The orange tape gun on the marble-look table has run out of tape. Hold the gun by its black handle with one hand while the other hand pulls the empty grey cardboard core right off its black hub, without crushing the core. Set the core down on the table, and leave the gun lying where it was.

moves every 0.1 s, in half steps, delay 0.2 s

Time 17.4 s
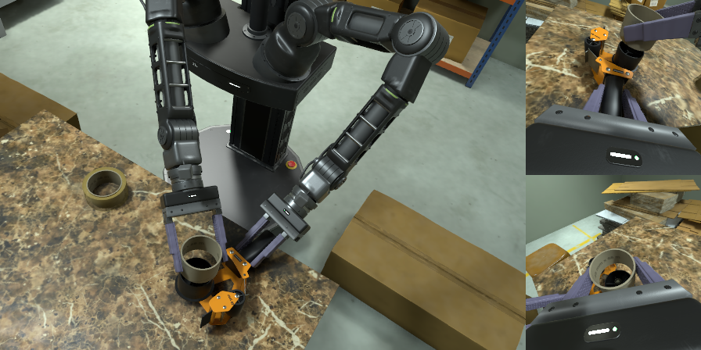C551 R493705359526551418407489464082e461626485 L516727377435553445432493573040e596624451

hold
hold
R498500499
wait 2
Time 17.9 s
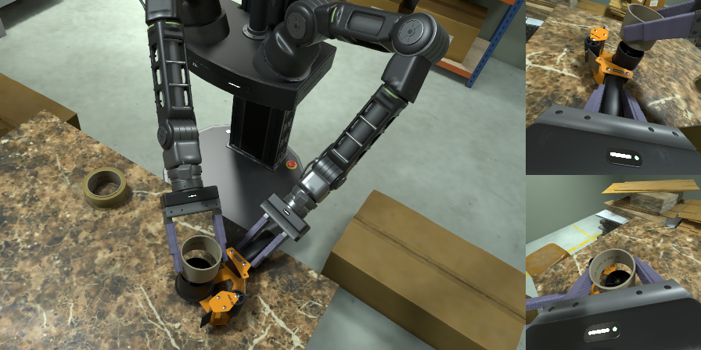C551 R493705358526551418407489464082e461626485 L516727377435553445432493573040e595624451

hold
R486502520502504500500 L503518503
R469502541503508497500 L503512503505500495500
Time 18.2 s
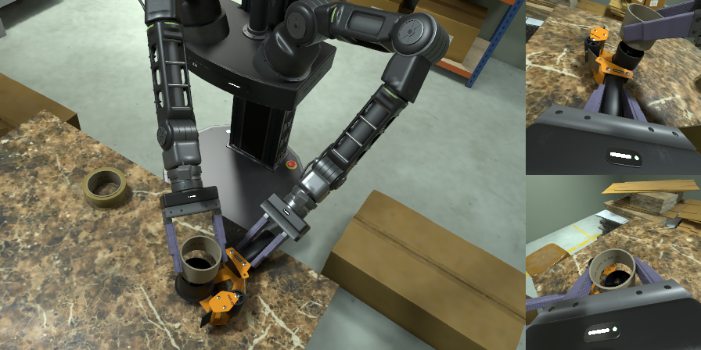C551 R493705358526551418407489464082e461627485 L516727377435553445432493573040e595624451

R453500561503516495500 L503504503507500494500
R442508574504524493500e561440532 L503498503508500492500
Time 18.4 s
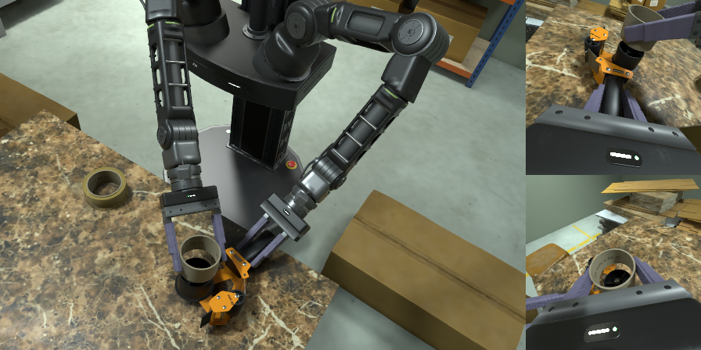C551 R492705360525552418407489465082e462625486 L516727377435553445432493573040e595624451

R440526576506528492500e578462526 L500492502510500489500
R443546571506528492500e584492517 L502490500508500490500e495484505
